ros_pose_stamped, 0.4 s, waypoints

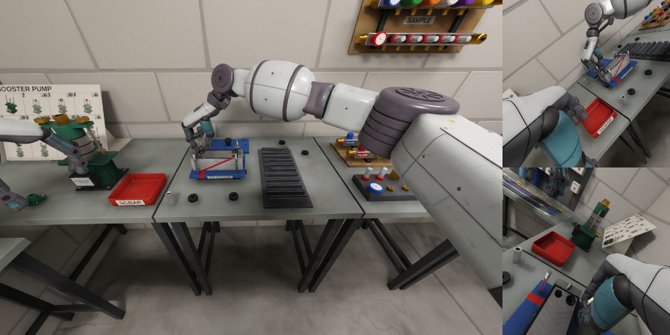R 820 174 907, -1 2 -100, 4 100 2, 4, tips 21 39 153, 25 72 155, 9 56 79. L 532 402 999, 1 0 -100, -96 29 -1, 83, tips 21 -6 153, 30 -110 154, 5 -110 155. Base. Head -1 37. Camera 268 -2 1230, 79 -2 -61, -2 -100 0
right_pose: {position: {x: 0.8205, y: 0.1738, z: 0.9068}, orientation: {x: -0.018, y: -1.000, z: -0.012, w: 0.005}}
right_gripper: {position: 0.0045}
right_thumb: {thumb_x: 0.0214, thumb_y: 0.0394, thumb_z: 0.1532}
right_index: {index_x: 0.0246, index_y: 0.0724, index_z: 0.1552}
right_middle: {middle_x: 0.0090, middle_y: 0.0561, middle_z: 0.0789}
left_pose: {position: {x: 0.5322, y: 0.4021, z: 0.9988}, orientation: {x: -0.596, y: 0.803, z: -0.003, w: 0.003}}
left_gripper: {position: 0.0835}
left_thumb: {thumb_x: 0.0214, thumb_y: -0.0059, thumb_z: 0.1530}
left_index: {index_x: 0.0296, index_y: -0.1099, index_z: 0.1544}
left_middle: {middle_x: 0.0052, middle_y: -0.1097, middle_z: 0.1547}
base: {forward: 0.0000, left: 0.0000, turn_left: 0.000}
head: {pan: -0.025, tilt: 0.654}

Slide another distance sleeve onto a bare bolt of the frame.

right_pose: {position: {x: 0.8204, y: 0.1738, z: 0.9071}, orientation: {x: -0.018, y: -1.000, z: -0.011, w: 0.005}}
right_thumb: {thumb_x: 0.0216, thumb_y: 0.0383, thumb_z: 0.1532}
right_index: {index_x: 0.0246, index_y: 0.0735, index_z: 0.1552}
right_middle: {middle_x: 0.0090, middle_y: 0.0562, middle_z: 0.0790}
left_pose: {position: {x: 0.5321, y: 0.4023, z: 0.9988}, orientation: {x: -0.599, y: 0.801, z: -0.004, w: 0.003}}
left_gripper: {position: 0.0839}
left_thumb: {thumb_x: 0.0216, thumb_y: -0.0056, thumb_z: 0.1530}
left_index: {index_x: 0.0296, index_y: -0.1101, index_z: 0.1544}
left_middle: {middle_x: 0.0053, middle_y: -0.1099, middle_z: 0.1547}
base: {forward: 0.0000, left: 0.0001, turn_left: 0.000}
head: {pan: -0.026, tilt: 0.654}
